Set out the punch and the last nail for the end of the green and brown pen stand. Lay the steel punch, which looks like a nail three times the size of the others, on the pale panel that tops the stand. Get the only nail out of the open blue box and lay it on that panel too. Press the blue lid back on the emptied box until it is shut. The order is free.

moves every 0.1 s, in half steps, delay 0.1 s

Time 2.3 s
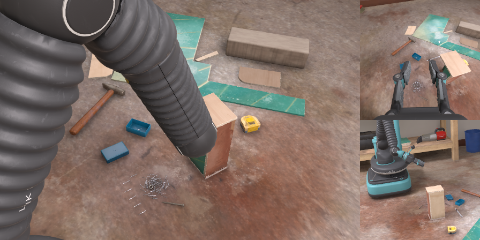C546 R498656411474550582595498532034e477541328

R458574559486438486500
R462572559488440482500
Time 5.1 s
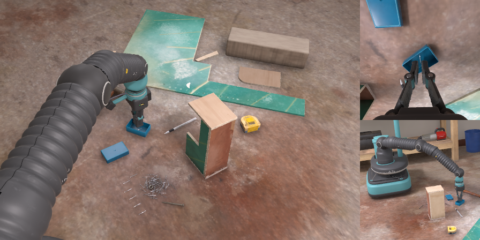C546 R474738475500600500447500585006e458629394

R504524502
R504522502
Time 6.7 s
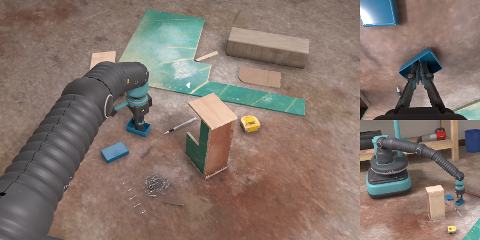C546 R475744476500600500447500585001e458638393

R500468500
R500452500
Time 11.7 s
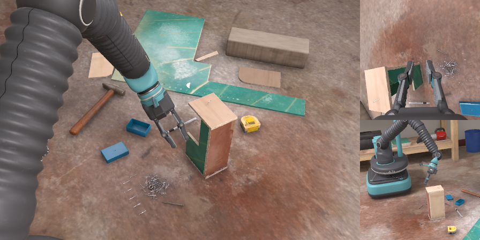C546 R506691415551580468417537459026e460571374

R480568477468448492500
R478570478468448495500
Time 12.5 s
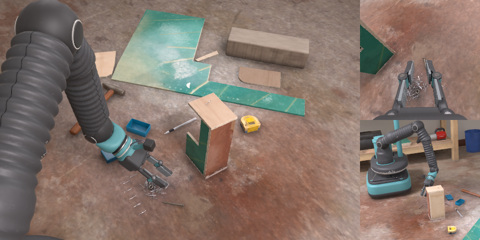C546 R497723405574564482471506404026e450593388

R493524493
R498506497498498501500
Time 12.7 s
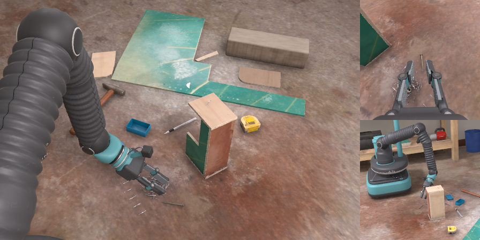C546 R496728404576564484479501402026e449597389

R500498500
hold
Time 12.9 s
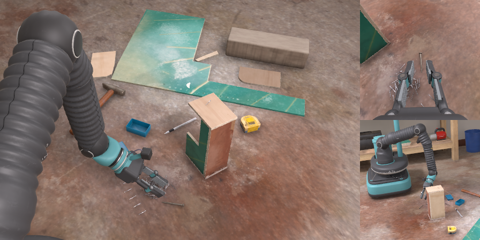C546 R495729404576564485480500402026e449598390

R503502501
R512514497
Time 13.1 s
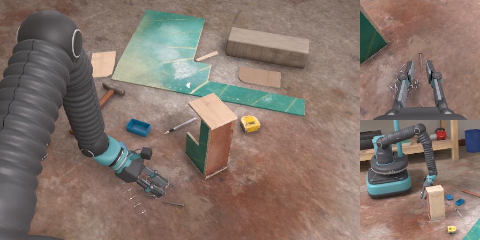C546 R495729404575564485480500402026e449598390

R523528494500498500500
R530540492500496500500
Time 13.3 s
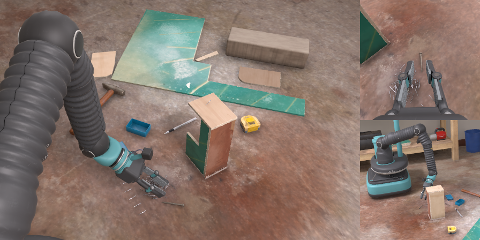C546 R496730403575564485480500402026e450599390

R532548493500496500500
R524544493
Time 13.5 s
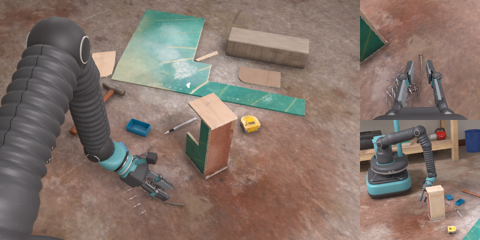C546 R500734403576564485481500402026e452603391

R517532496
R511522498
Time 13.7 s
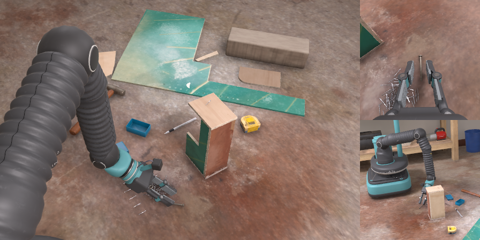C546 R502739402576564486482499402026e455607392

R506518498
R503510501500498500500
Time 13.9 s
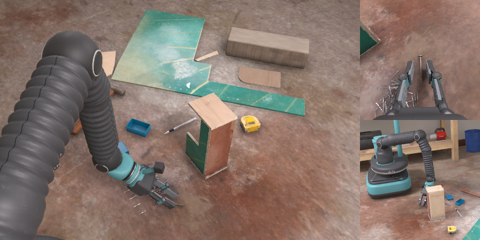C546 R504742402576564486482500402026e456610392

R502504499
hold
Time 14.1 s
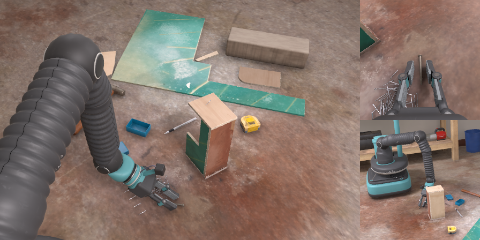C546 R504743402576564486483500402026e457611392

R500500500500500500474
hold
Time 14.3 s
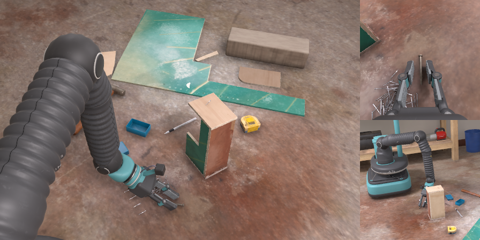C546 R504743402576564487483500401026e457611392

hold
hold
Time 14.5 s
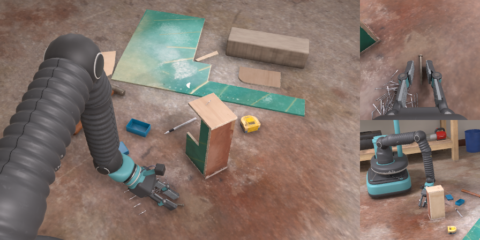C546 R504743402576564487483500401025e457611392

hold
hold
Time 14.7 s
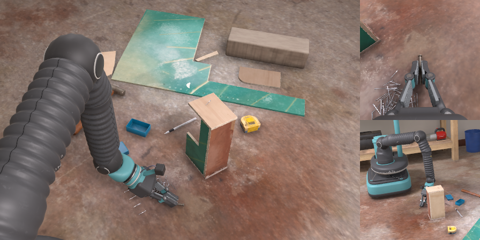C546 R504743402576564487483500401004e457611392

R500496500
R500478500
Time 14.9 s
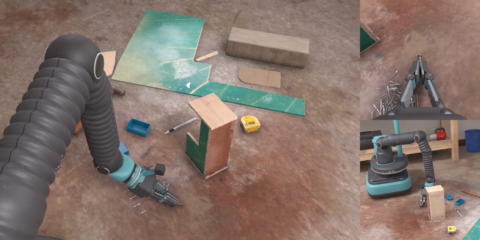C546 R504743402576564487483500401003e457611392

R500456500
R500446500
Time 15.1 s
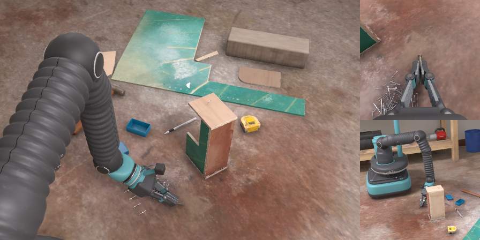C546 R504741402576564487483500401003e457609392

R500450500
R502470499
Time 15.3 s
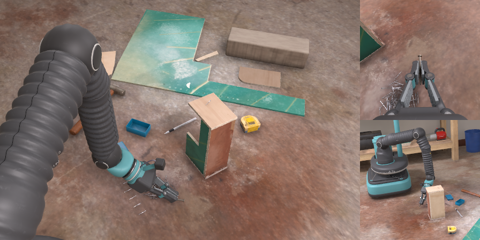C546 R504736402576564487483500401005e456604390

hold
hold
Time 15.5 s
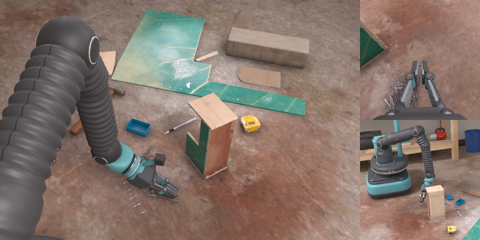C546 R504732402576564487483500401000e456600389

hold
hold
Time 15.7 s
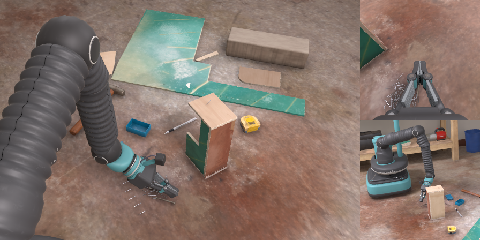C546 R504732402576564487483500401000e456600389

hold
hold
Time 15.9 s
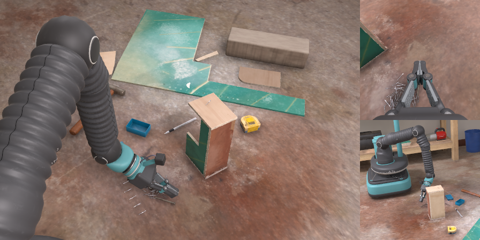C546 R504732402576564487483500401000e456600389

R486508504501506502524
R475518509502512503500
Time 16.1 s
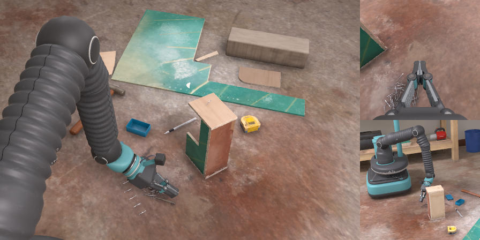C546 R504732402576564486482500402000e456600389

R472528512501518504500
R475532509502520506500
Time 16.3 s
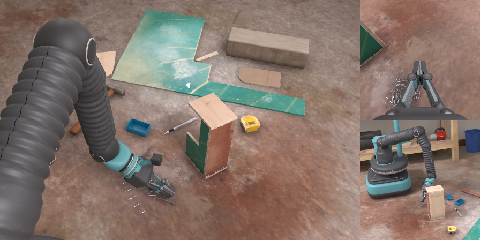C546 R501734403574565483477500403000e454602390

R484532506501516504500
R497530502501508502500
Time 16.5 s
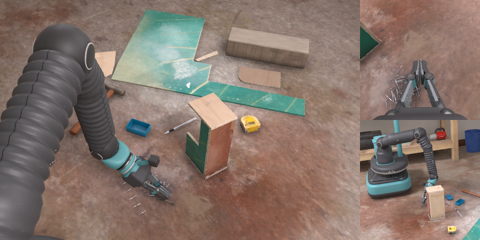C546 R498738404571566478470500405009e453605391

R502526499
R503520498
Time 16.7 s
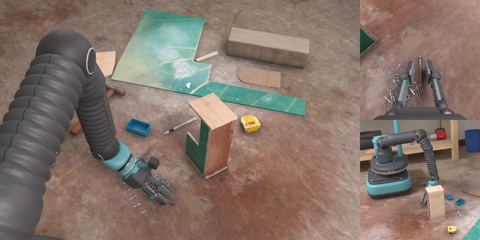C546 R498741404571567476468500405024e453609392

hold
hold
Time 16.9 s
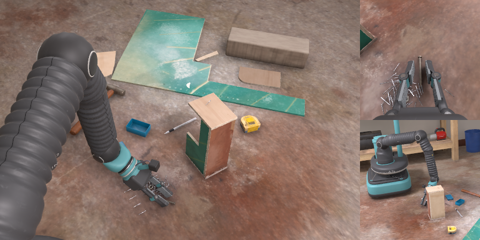C546 R499743404571567476468500405024e454611392

R500502500
R500502500500502500476
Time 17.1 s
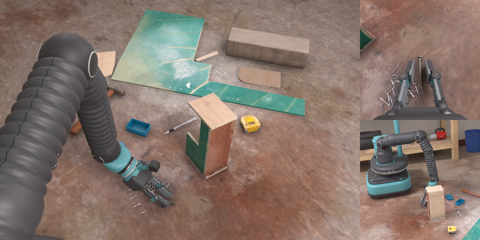C546 R499743404571567476468500405024e454611393

hold
R500500500501500502500
